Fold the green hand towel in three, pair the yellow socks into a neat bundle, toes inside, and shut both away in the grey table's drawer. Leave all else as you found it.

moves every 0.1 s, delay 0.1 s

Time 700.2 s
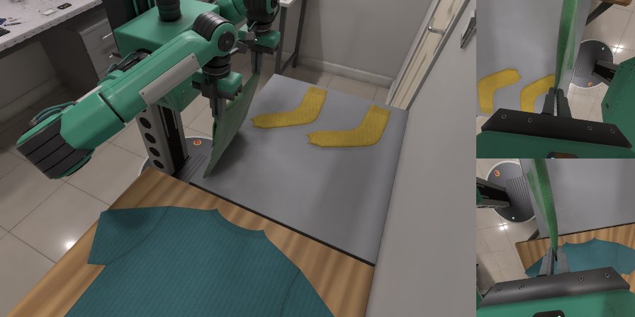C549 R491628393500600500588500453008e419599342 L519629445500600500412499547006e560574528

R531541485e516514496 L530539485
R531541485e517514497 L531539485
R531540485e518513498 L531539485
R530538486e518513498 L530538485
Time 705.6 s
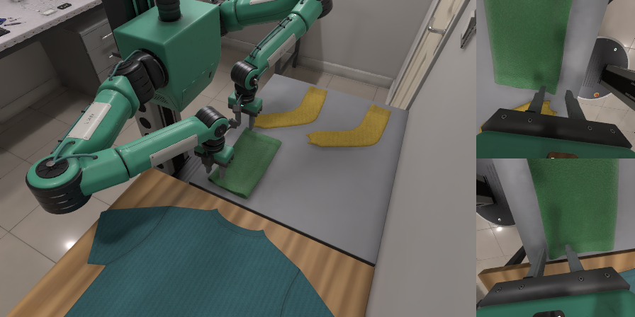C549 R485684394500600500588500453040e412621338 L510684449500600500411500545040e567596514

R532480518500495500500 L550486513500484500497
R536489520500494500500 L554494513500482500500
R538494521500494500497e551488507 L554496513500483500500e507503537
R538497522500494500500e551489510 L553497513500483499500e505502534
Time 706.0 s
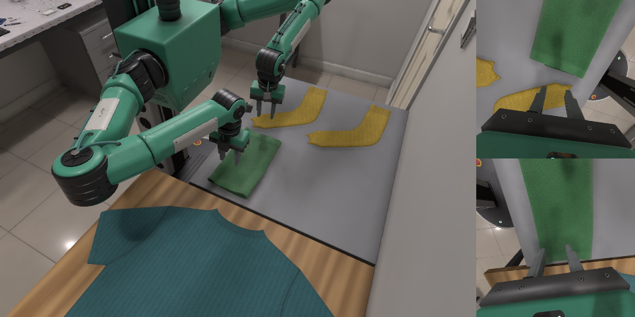C549 R497676401500600500591500458040e429615339 L530676453499600500403499526037e572595532

R539497521500494500500 L554497513500483499500e504504531
R538497521500494500500 L554497513500483499500e504506529
R538497521500494499500 L554497514500483500500e503506526
R538498522500494499500 L554497513500484500500e502505522
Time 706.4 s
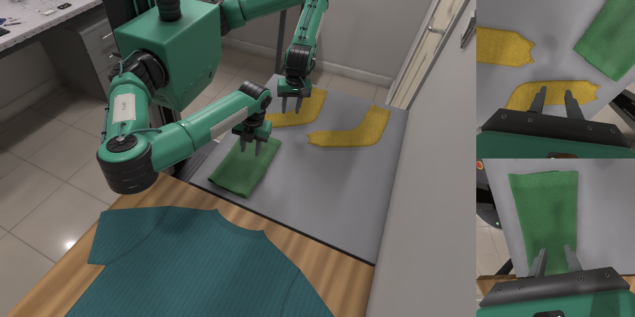C549 R514675409499600500594501466037e450611344 L553676458500600500400500501037e574596545

R538498521500495499497 L554497513500484499497e501505518
R538498521500495500497 L553497513500483499500e501506515
R538497521500494500500 L553497513500483499500e501506511
R538497521500494499500 L554497512499483499500e502508508
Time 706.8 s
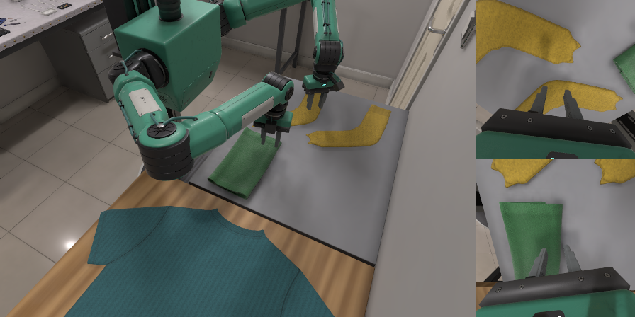C549 R530674417499600500597500474034e467609351 L576675464500600500403500477034e574598554

R538497521501494499500 L554497512499483500500e502507504
R538497520501495499500 L553497512500483500500e502506500
R538498520500495499500 L553497512500483499500e502506496
R537500520500494499500 L553497512500484499500e503508493
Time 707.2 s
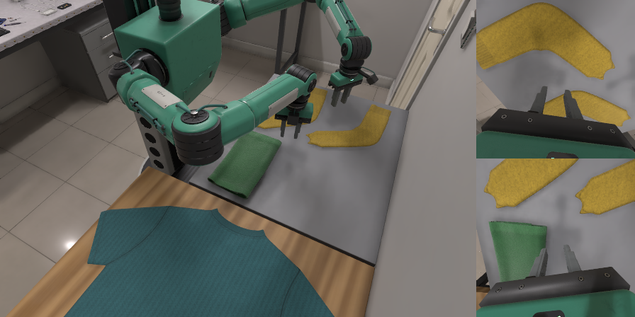C549 R547673426500600500598500482034e482609361 L599674469499600500411499454034e575600557

R537502520500494500500 L553498512500484499497e503509490
R538505520500494499500 L553500512500483499500e504511485
R537508520500494499500 L552504511500483499500e504514482
R534512519500494499500 L551510511500483499500e505517477
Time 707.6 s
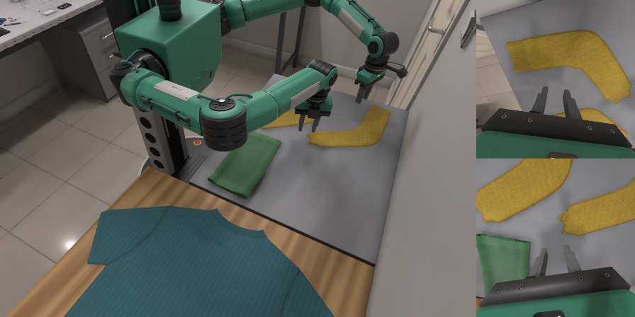C549 R563674434499600500600501491034e495611372 L622674474500600500425500434031e576604554

R530514516500495499500 L548515510500484500500e504521473
R523513512500496499500 L537516508500487500500e504521474
R516509508 L525513505500490499500
R507504504500499499500 L512506502
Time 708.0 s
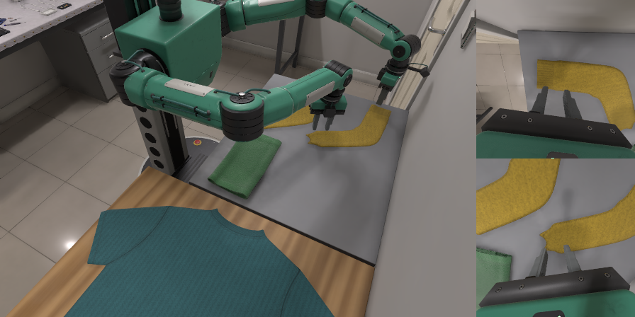C549 R577680441499600500600500498034e504615383 L642680479499600500442499419031e577611545

L503501500500498499500
R499499500
R499499500
hold
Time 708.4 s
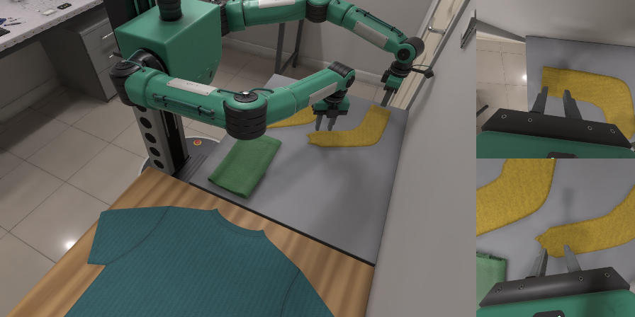C549 R579681442500600500600500499034e505616385 L646682479500600500446500416031e578613542

hold
R498499498 L498499499
hold
hold
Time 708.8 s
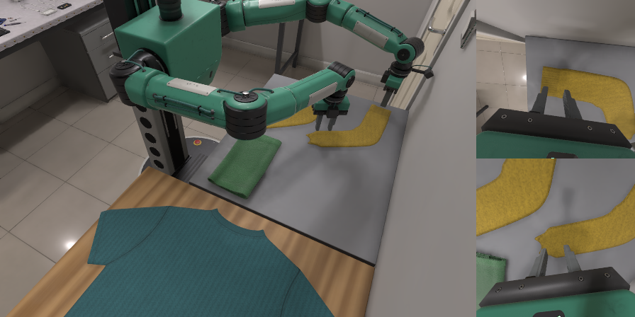C549 R579681441500600500600500499034e505616385 L645682479500600500446500416031e578613542

hold
R499501499 L498500500
R500510499 L497509502
R501520498 L497519505
R502525499 L497525505
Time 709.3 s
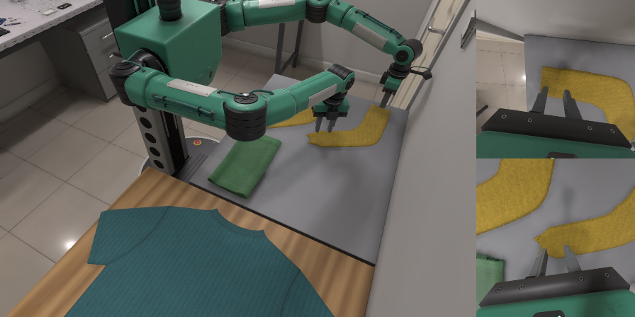C549 R579684441500600500600500499034e505617385 L645685480500600500446500416031e578614543

R501524499 L498524503
R500519499 L498518501
R499512499 L498511500
R498508500500500500497 L498507500
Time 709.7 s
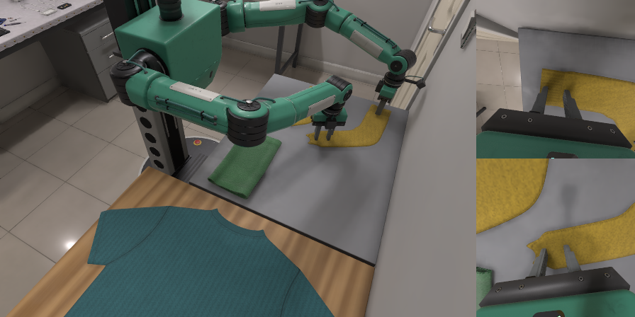C549 R580693441500600500600500499034e506623386 L645694481500600500446500416031e579619544

L499507500
R498507499 L500507500
R499505499500500501492 L499507499500500500490
R502505499 L498505497
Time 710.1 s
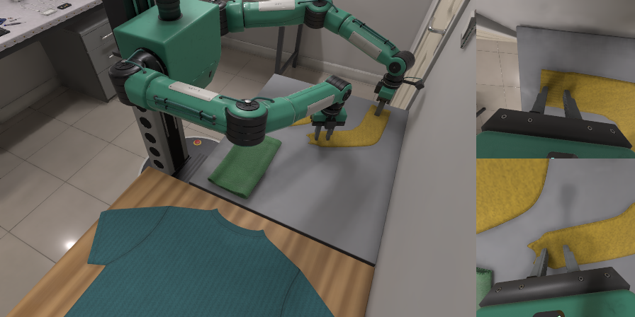C549 R580693441501600500600499499024e506623386 L644695481500600500446500416031e579620544

R505504500500500501490 L496504495500500500490
R506504500 L495503493500500501492
R505503499500500500493 L495503493500500501491
R504503499 L496502495500500500493
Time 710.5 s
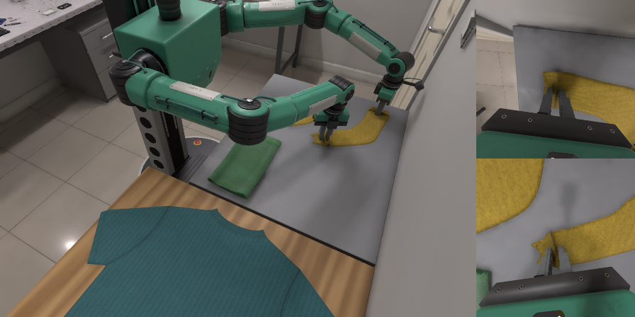C549 R582693441500600500600500499006e507623387 L644695479500600500446500416007e579620543

R501502499500500500497
L498502499500500500497
R499502500
hold
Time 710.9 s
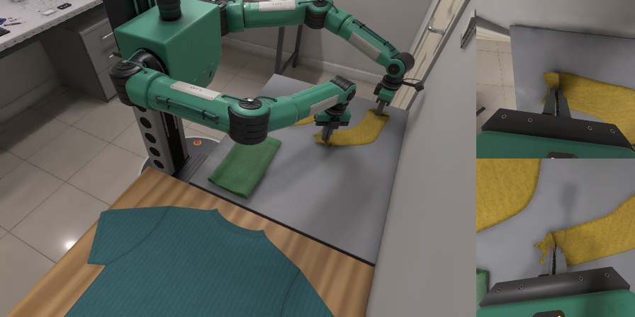C549 R583693441500600500600500499003e508624388 L643695478501600500446501416004e579620543

hold
R499502500500500500509
L498501499500500501508
hold
hold
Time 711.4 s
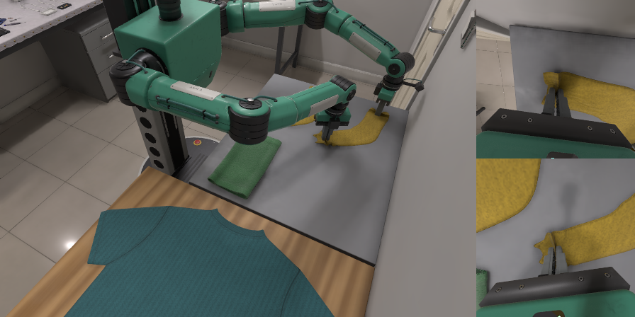C549 R583693441500600500600500499004e508624388 L643695478500600500446500416005e579620543

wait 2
R497493500500499500500 L496492501
R495481501500498500500 L493480502500499500500
R492465503500498500500 L491463504500498500500
R489454505500497500500 L488452506500497500500
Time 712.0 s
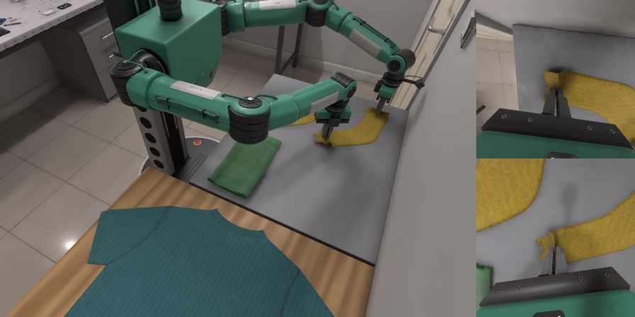C549 R582688441500600500600500501004e507622387 L642690479500600500447500415005e578618545

R483451505500496500500 L482449508500497500500e495473516
R477455505500496500500 L475454509500497500500e493472521
R469466505500497500500 L466464512500497500500e492476529
R463476506500497501500 L458475515501496500500e492482533
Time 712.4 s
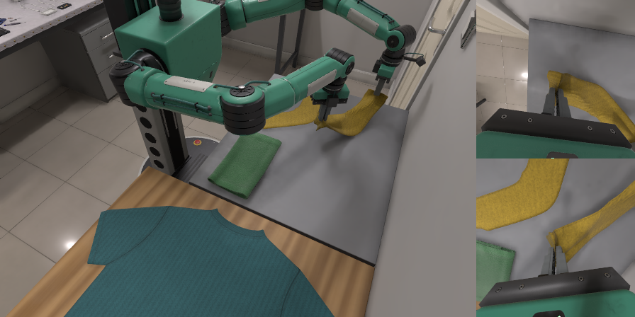C549 R575669444501600499600499506004e504612385 L634671482500600500451500413005e576606553

R460487505500497501500 L452487517501496500500e491488536
R458493505500497501500 L449495517500497501500e491493535
R455497505501497500500 L448498517500497501500e490495534
R457497505501497500500 L451498516500497501500e491496529
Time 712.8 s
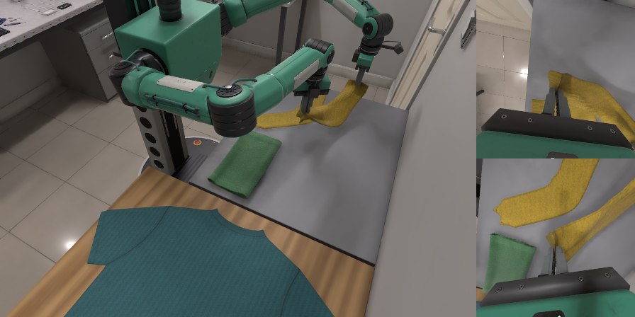C549 R558665447500600499599500510004e498607378 L614666489501600500455500411005e572600570

R465498504 L460498513
R476499503500499501500 L471499509500498500500
R487500502 L484500505
hold
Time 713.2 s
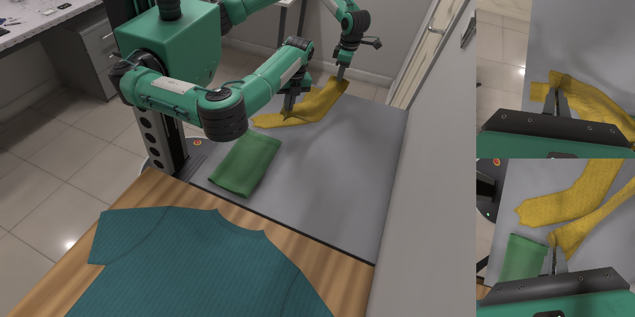C549 R545664448500600500599500513004e493605372 L600665494501600499458500409005e569598581

hold
hold
hold
L498499500
hold
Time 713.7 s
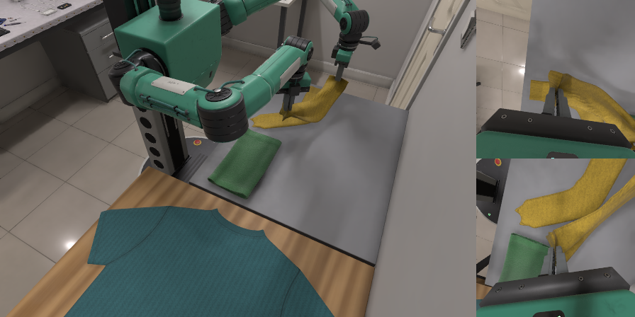C549 R545664449500600500599500513004e493605372 L599665494500600500458500409005e569598582

hold
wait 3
R495506504499500503500 L495506504503500499500
R491514510499500506500 L491514508507500497500
R488522515499499510500 L487522513510500496500
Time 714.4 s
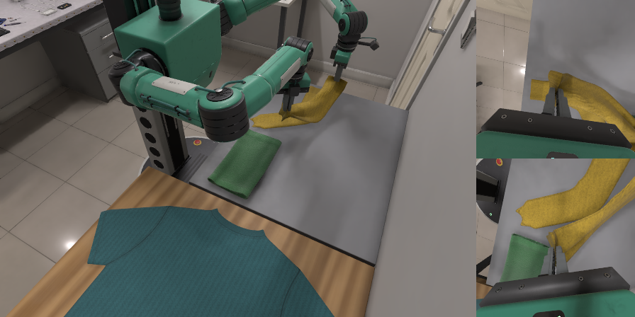C549 R544666450497600499599503513004e493605373 L598667495501600502458503409005e569598582

R486525518498499511500 L485525515511500495500
R485526519498500512500 L484526517511500495500e502500493
R485526519498500512500 L484526517511500495500e503500490
R485526518499500512500 L485526516512500495500e504500489
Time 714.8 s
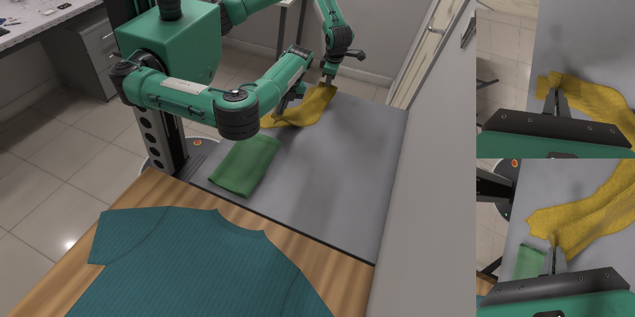C549 R539677457481598497597519513004e500611379 L592678502508598517459519411005e569599580

R486525517499500512500 L486526515511500495500
R489522513499500509500 L488521512508500496500
R492518510499500506500 L491517508506500497500e506512495
R494515507499500503500 L493515506504500498500e506518499
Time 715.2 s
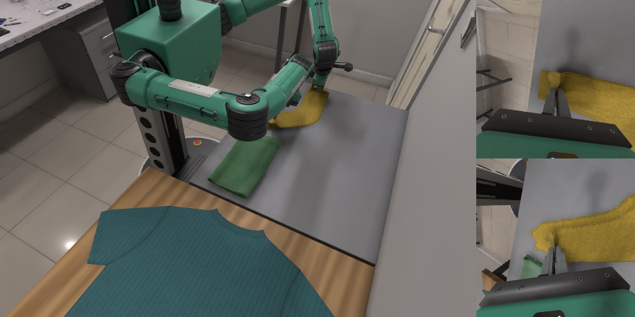C549 R534687464466594495593534513004e507619387 L587688508514594530460534415005e571600577

R494513505500500503517 L495513505503500499516e505516499
R493507502 L498507506
R492501500500500500527 L500501506501500500522
R491499499 L501499507500500500500
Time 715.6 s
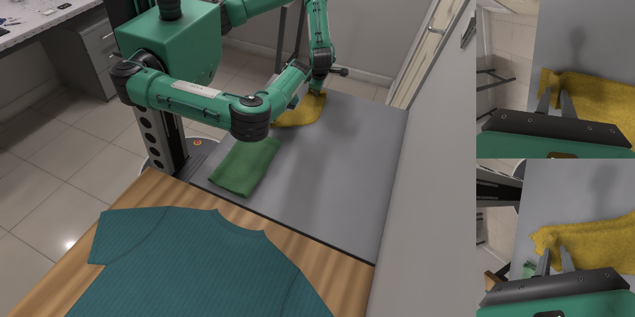C549 R532691466463593495592538512029e508622389 L586692510516593534461538416029e572605577

R492501498 L502501507
hold
hold
hold
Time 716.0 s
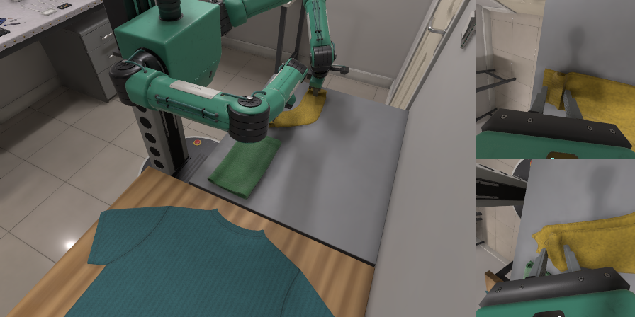C549 R530690465464593495592537512034e507622388 L587692512516593534461537416034e571605579

L500501501
R498499499 L500499501
R498490499 L498491500
R498479498e498486499 L495481497500500500503
R498463496 L486469491500502500503
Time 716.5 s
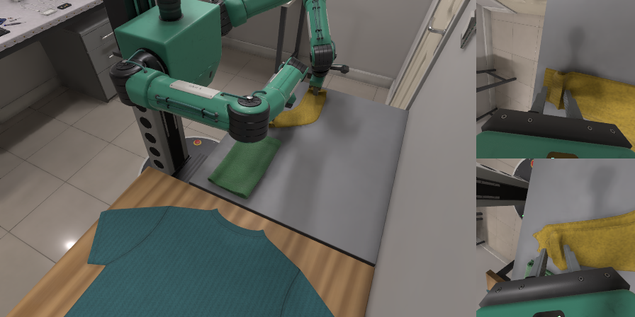C549 R530688465463593495592537512034e507621388 L587690512515593534461537416034e571605580

R497453493 L477464485499506501507
R495450485500502499500 L467471477498513502500e499484488
R492456475499504498504 L462482472497518504507e501487483
R489468463499508495500 L458490469497521505500e503491478
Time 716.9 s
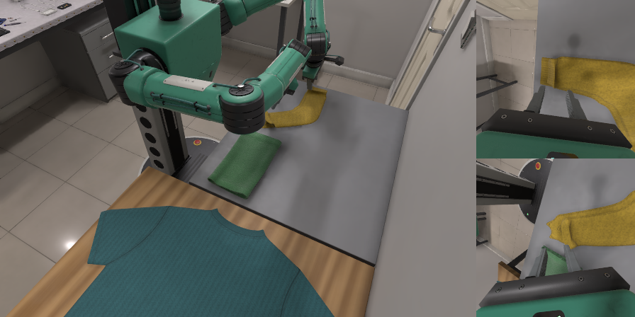C549 R528670461464593495593536511034e504611384 L577678505517594529450534421050e570599578

R488481455499511493506 L457494469497521505507e504493476
R487490450499513493500 L457496469497520505500
R486494449499513493503 L456497469497519505506
R486497448498512493500e452498459 L456498469497519505500
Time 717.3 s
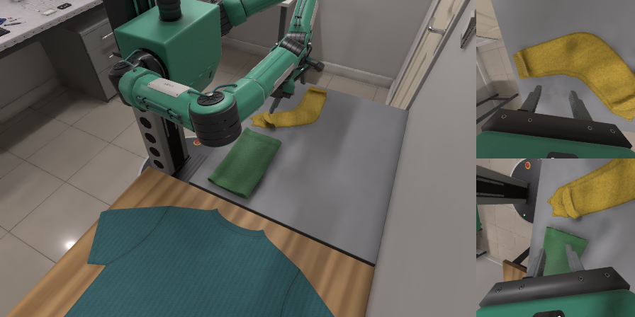C549 R523662442473596499596527495044e489605368 L559675492518596520426527438063e571595568

R486497449498512492503e450496464 L456498469497520505507
R486496449498512492500 L456501470496520505500
R486497449498512493503 L456506470496520505500
R487499449498512493500 L459511470496520505500e503507461
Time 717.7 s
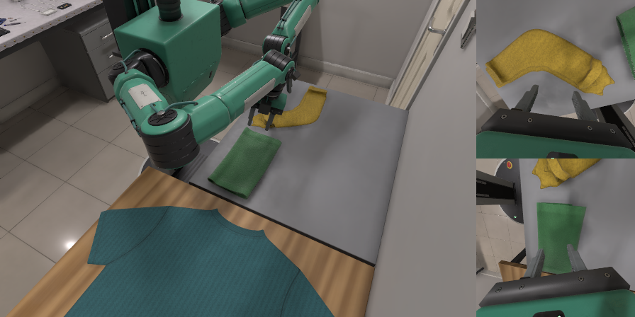C549 R517661421484599501596516477050e467604353 L540675479516598510410519461070e573594554

R487502449498512493500 L461516473497519505500e502508460
R486506450499512492500 L469515479497515504500
R487510453499512492500 L478512485498511503500
R490511463498510494500 L489507493499506502500
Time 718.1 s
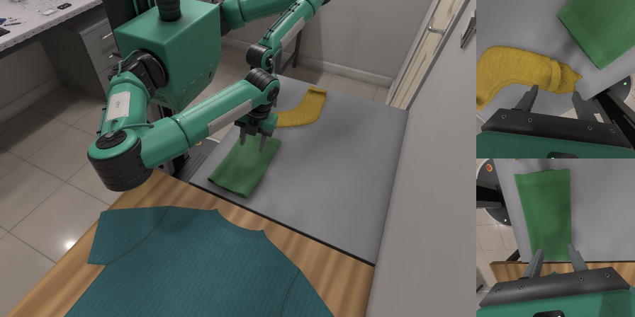C549 R512663399495600501592505461050e445608343 L526681469512599503402512483070e573597538

R493509474498507496500 L496503498499502501500
R497505488
R499501496
hold
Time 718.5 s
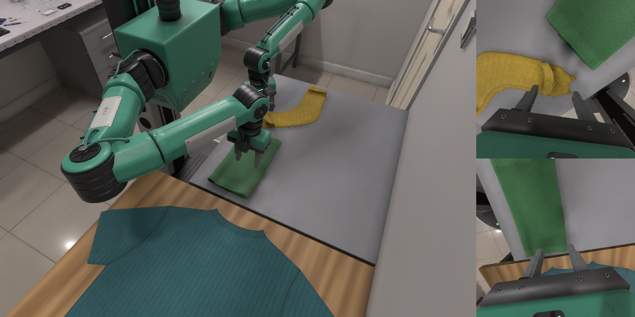C549 R509666390500600500588500453050e431613340 L524683468510599501401510487070e574599535

hold
R499499502
hold
L500499502
L501499502
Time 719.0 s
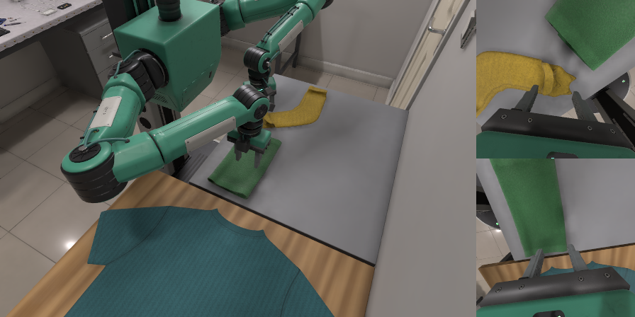C549 R509666390500600500588500453050e431613339 L524682467510599501401510487070e574599535

hold
hold
hold
L500505499500500500506
L500514495500500501500
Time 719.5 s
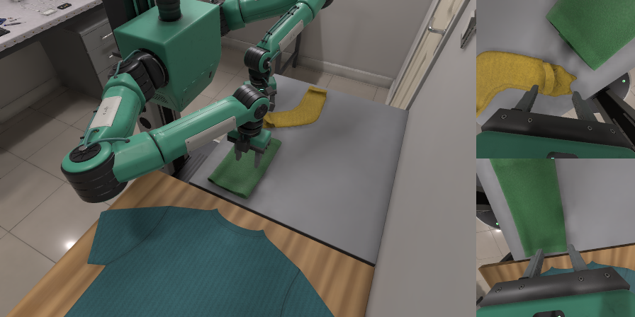C549 R509666390500600500588500453050e431613339 L525682468510599501401510487070e574599536

L500521493500500502507
L500524495
L500521498499500501500
L499515500
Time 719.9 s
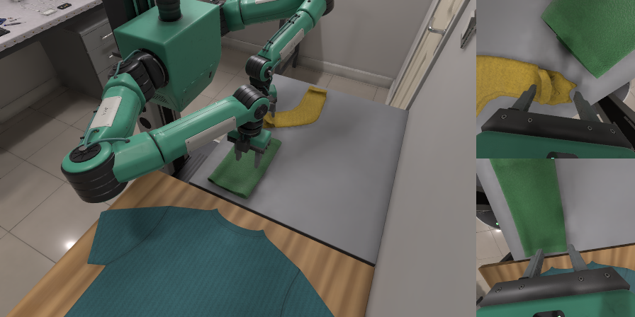C549 R509666390500600500588500453050e431613339 L525690465509600502401509487077e575604532

L499509501
L500508501
L500507501
L500505501
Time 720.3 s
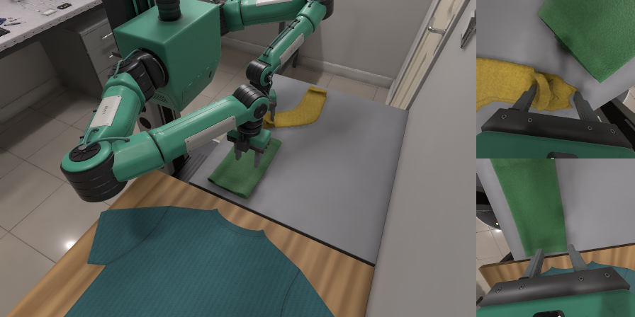C549 R509666390500600500588500453050e432613339 L525694465507600500401507487076e576607532

L501503502501500498496
L503502502
L506501502501500498496
L508501503
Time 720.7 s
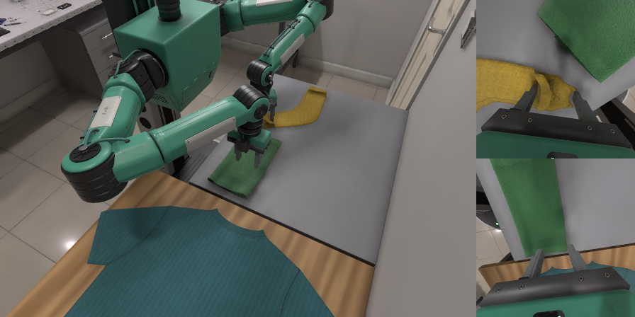C549 R509666390500600500588500453050e432613340 L525694465507600500401507487072e576608533

L508501503501499499496
L508501503
L507501503500500499496
L507501502
